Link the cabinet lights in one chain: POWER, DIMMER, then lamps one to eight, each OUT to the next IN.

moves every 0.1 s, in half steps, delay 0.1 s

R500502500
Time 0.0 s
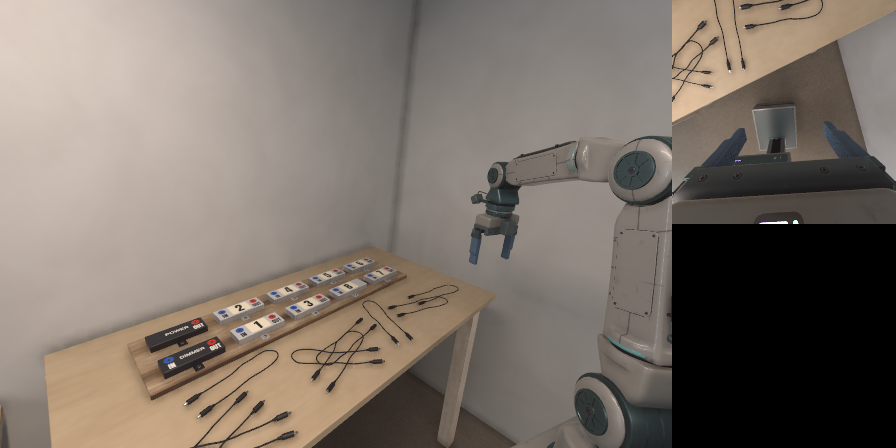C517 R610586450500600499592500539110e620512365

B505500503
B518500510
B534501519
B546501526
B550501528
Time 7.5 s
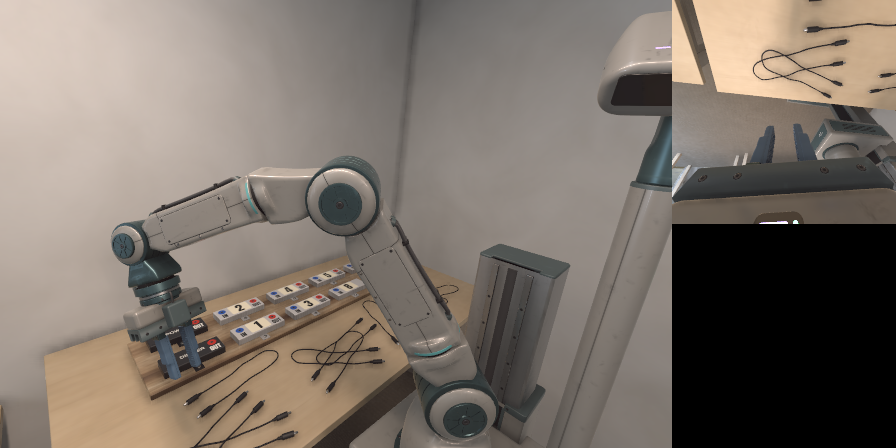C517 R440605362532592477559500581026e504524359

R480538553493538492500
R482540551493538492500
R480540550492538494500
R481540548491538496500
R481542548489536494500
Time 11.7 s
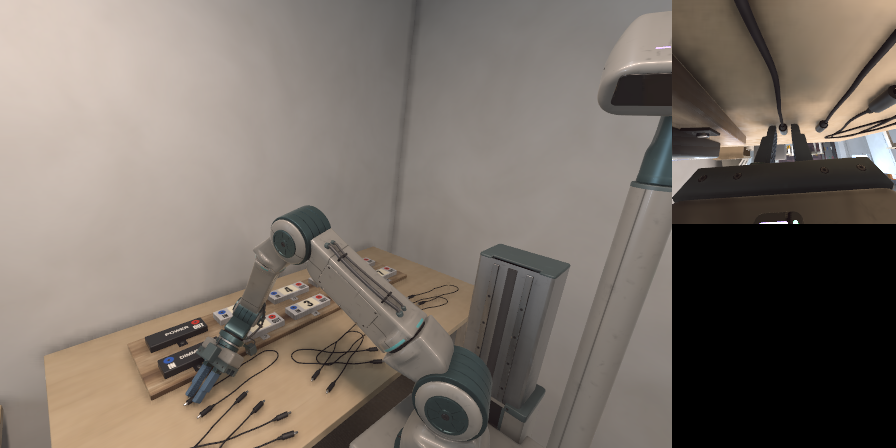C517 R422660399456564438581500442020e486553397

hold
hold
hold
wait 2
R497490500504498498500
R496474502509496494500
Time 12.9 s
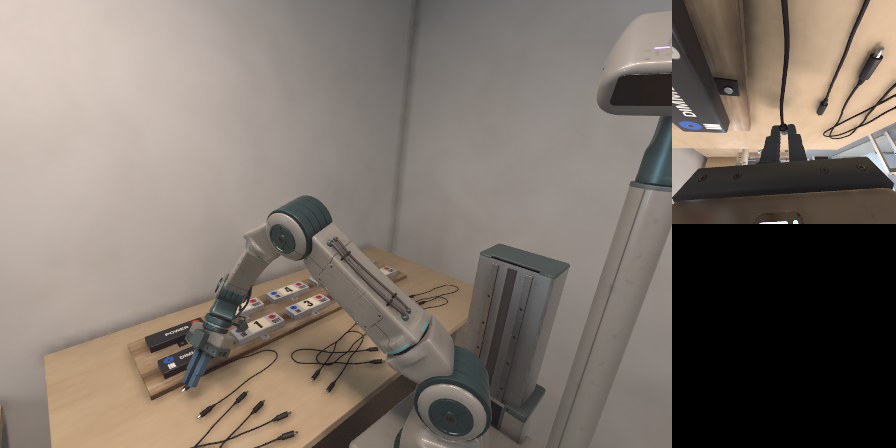C517 R419650401470581449586500449010e486546387

R478470519533488482500
R474474521533488482500
R474476521533488482500
R475480524534488485500
R474484525534488485500
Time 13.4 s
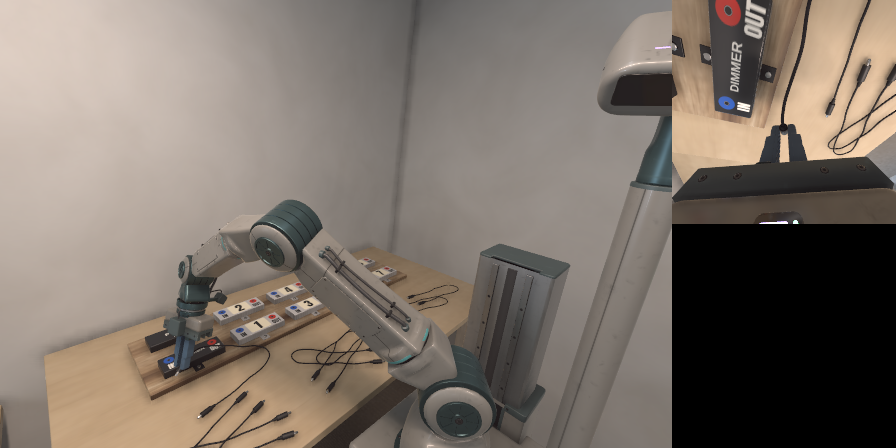C517 R413642406488596474591500459010e482545374

R472486524535488486500
R470488523535488486500
R472492524534488488500
R474494525534488488500
R474498525536488489500
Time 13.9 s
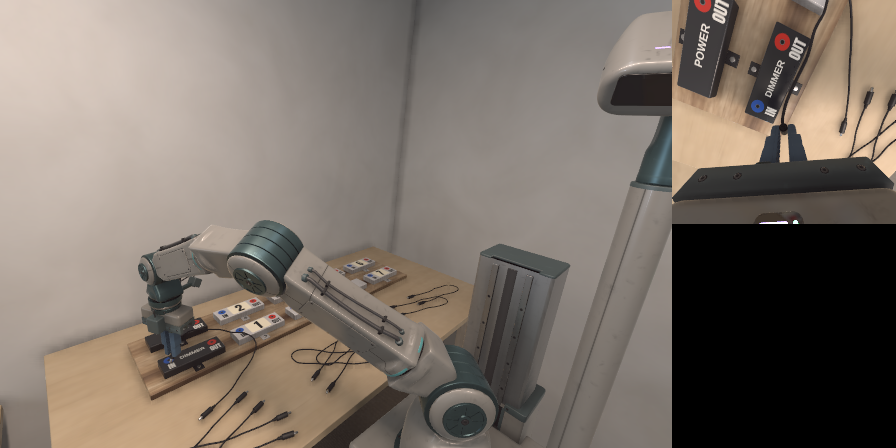C517 R406639413501600504595500469010e475552365

R474500521537486490500
R477504520537486490500
R480504520536488492500
R481508518536488492500
R482510514538488493500
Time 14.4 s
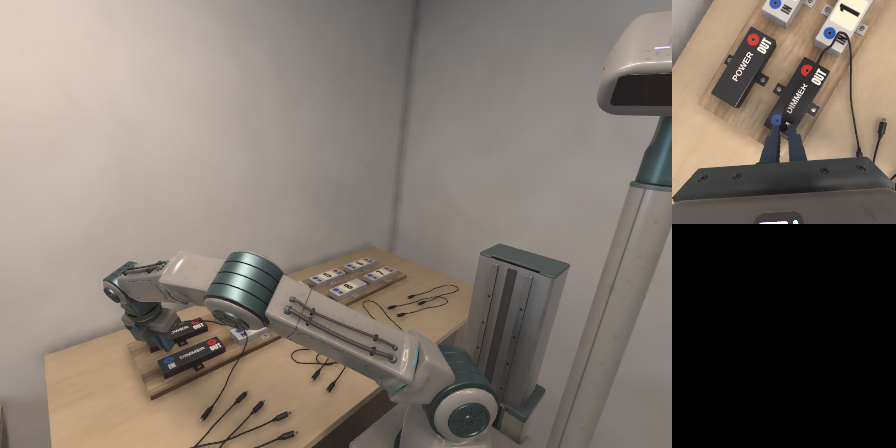C517 R400639419507593536598500480010e469561355

R487516510536488495500
R491518508535488496500
R495516506527490498500
R496512502517494498500
R499508502508498499500
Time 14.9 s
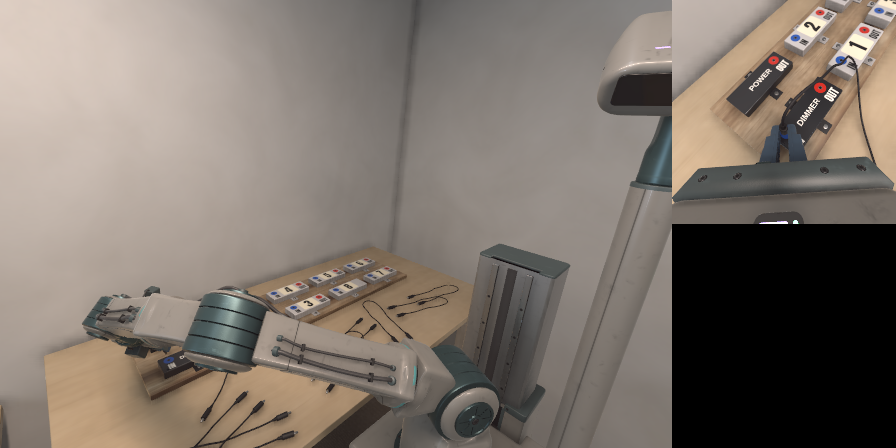C517 R397643421506578562600500490010e466570343

hold
hold
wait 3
R501504498
hold
hold
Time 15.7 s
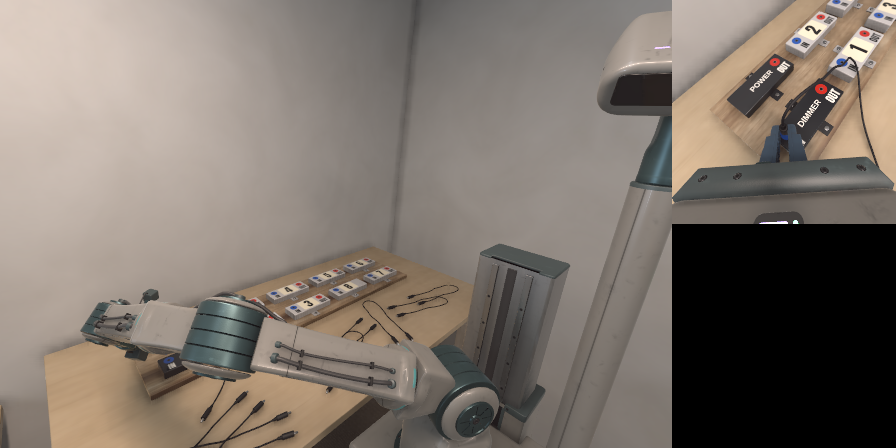C517 R397643421506577564600500491010e466571341

hold
R503512502
R506520505
R505522504
R502518501
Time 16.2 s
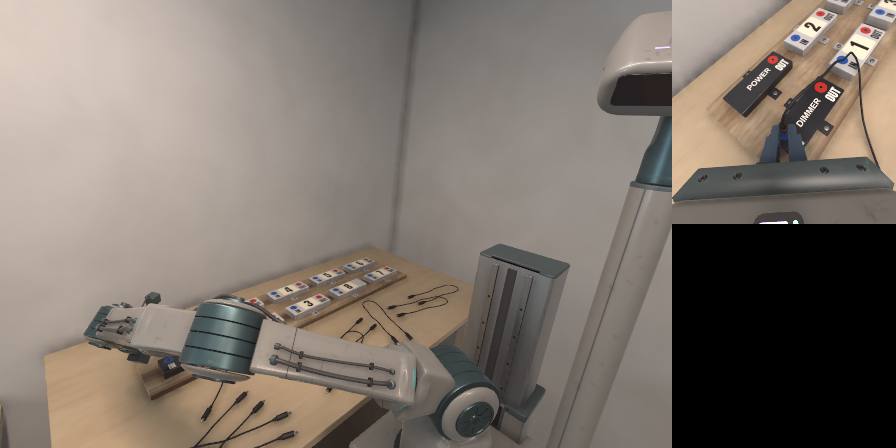C517 R398646422506577564600500490010e465572341

R500518500
R500520500
R500524500
R500530500
R500534500
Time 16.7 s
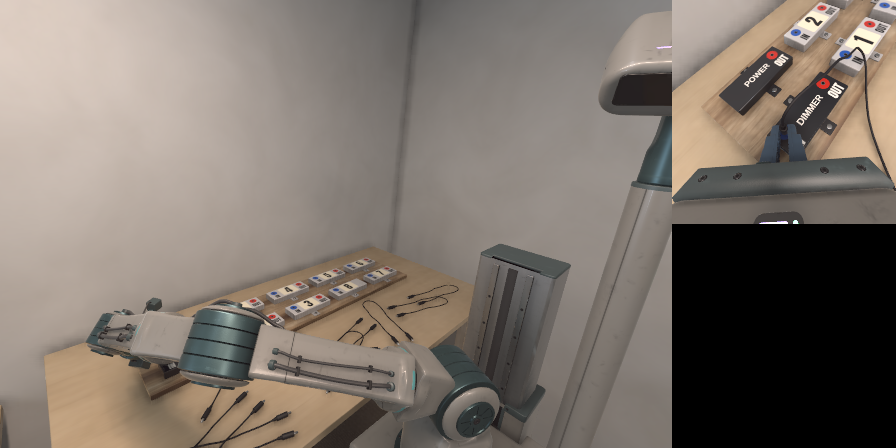C517 R398649422506576564600501491010e465574341

R500532500
hold
hold
R500516500
R500506500
